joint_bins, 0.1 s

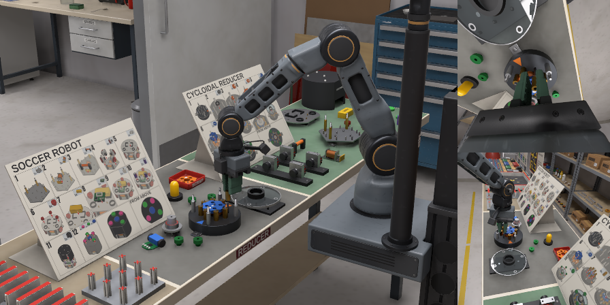R joints -33 18 115 0 48 143, 397 219 101, -1 0 -100, -94 34 0, 12. Torso joints 490. Base. Camera -544 1677 899, 51 -78 -37, -84 -54 -2

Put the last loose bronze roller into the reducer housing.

128 128 128 128 128 128 28 128 128 128 128
